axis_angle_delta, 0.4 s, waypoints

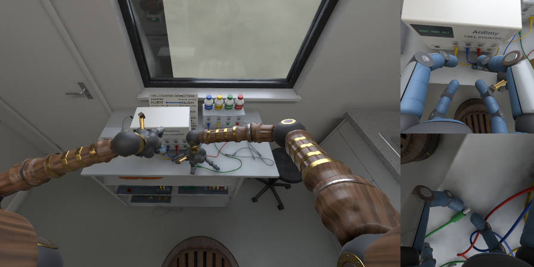R 605 34 834, 0 0 -100, 98 -20 0, 24, tips 0 -22 162, 146 0 158, 0 22 163, -143 0 160. L 582 227 1115, 62 -3 -79, 59 -64 48, 57, tips 0 38 179, 38 0 179, 0 -38 179, -38 0 179. Base. Head 0 50. Camera 112 5 1745, 64 0 -77, 0 -100 0

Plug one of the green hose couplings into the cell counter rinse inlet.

right position: 0.2 -0.2 -0.2; rotation: 0.81 0.58 -0.12 0.1; gripper: 2.3; thumb: 0.0 0.0 0.0; index: 0.0 0.0 0.0; middle: 0.0 -0.1 0.0; ring: -0.4 0.0 -0.4
left position: -4.0 -7.9 -4.8; rotation: -0.78 -0.39 0.49 7.2; gripper: 5.6; thumb: 0.0 0.0 0.0; index: 0.0 0.0 0.0; middle: 0.0 0.0 0.0; ring: 0.0 0.0 0.0
base: 0.0 0.0 0.0
